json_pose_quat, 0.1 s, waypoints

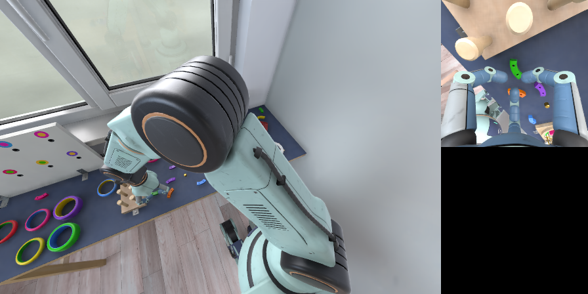R 319 360 28, 0 0 -100, 57 -82 0, 26, tips 0 -21 132, 18 11 133, -18 10 133. Base. Camera 43 182 640, 51 -22 -83, -39 -92 0
{"arm": {"position": [0.319, 0.360, 0.028], "rotation": [0.000, -0.954, -0.299, 0.001], "gripper": 0.026, "thumb": [0.000, -0.021, 0.132], "index": [0.018, 0.011, 0.133], "middle": [-0.018, 0.010, 0.133]}, "base": [0.000, 0.000, 0.000]}

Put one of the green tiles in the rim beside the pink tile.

{"arm": {"position": [0.319, 0.360, 0.018], "rotation": [-0.001, -0.952, -0.305, 0.003], "index": [0.018, 0.010, 0.133], "middle": [-0.018, 0.011, 0.133]}, "base": [0.000, 0.001, 0.000]}
